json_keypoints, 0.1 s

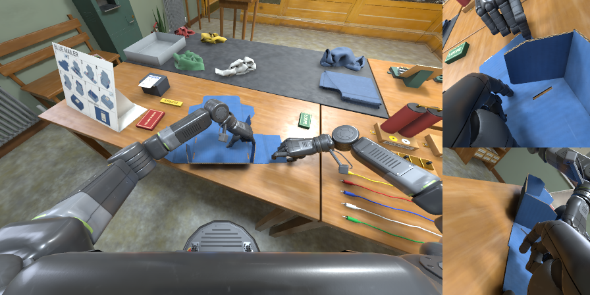R 396 -249 12, 13 32 -94, -4 95 32, 35, tips 15 12 111, 15 82 113, 6 44 74, -10 40 66, -22 39 60. L 469 -91 12, 0 -2 -100, -4 100 -2, 73, tips 15 14 121, 15 -104 124, 6 -44 74, -10 -40 66, -21 -39 60. Base. Head 0 53. Camera 85 -2 548, 57 0 -82, 0 -100 0
{"right": {"points": [380.8, -287.9, 124.1, 397.6, -275.1, 2.7, 395.2, -222.7, 20.6], "thumb": [14.6, 12.2, 111.1], "index": [15.0, 81.5, 112.9], "middle": [6.1, 43.6, 74.5], "ring": [-9.6, 40.2, 65.9], "little": [-21.5, 39.1, 59.6]}, "left": {"points": [468.7, -89.6, 132.2, 466.8, -44.8, 11.5, 471.0, -138.1, 12.9], "thumb": [14.8, 14.4, 121.3], "index": [15.0, -104.1, 124.0], "middle": [6.0, -43.8, 74.5], "ring": [-9.6, -40.5, 66.3], "little": [-21.2, -39.0, 59.9]}, "base": [0.0, 0.0, 0.000], "head": [0.002, 0.919]}

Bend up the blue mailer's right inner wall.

{"right": {"points": [381.0, -282.8, 123.0, 397.5, -269.2, 1.7, 394.9, -216.7, 20.0], "thumb": [14.8, 11.5, 111.5], "index": [15.0, 81.7, 113.0], "middle": [6.1, 44.1, 74.3], "ring": [-9.7, 40.3, 65.9], "little": [-21.0, 39.1, 60.4]}, "left": {"points": [468.5, -89.4, 123.1, 465.7, -43.2, 3.2, 469.8, -134.7, 2.9], "thumb": [15.4, 16.4, 120.8], "index": [16.0, -96.8, 125.5], "middle": [6.0, -43.4, 74.5], "ring": [-9.7, -40.5, 65.9], "little": [-21.4, -39.0, 59.9]}, "head": [0.004, 0.917]}
